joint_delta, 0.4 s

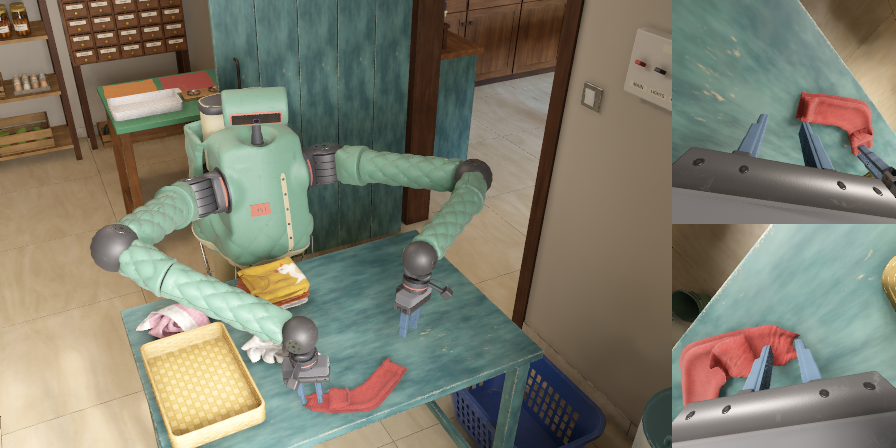R joints 114 39 -123 92 -70 67 76, 868 -225 15, 5 10 -99, -52 -85 -11, 31. L joints 102 34 -94 93 100 -82 -97, 849 74 99, 7 -16 -98, 41 -90 17, 44. Torso joints 449. Base. Camera 1937 -736 1282, -74 40 -54, 48 87 -1

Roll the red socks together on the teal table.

R497494500495502502500490 L500500500499500500499500 B500500500
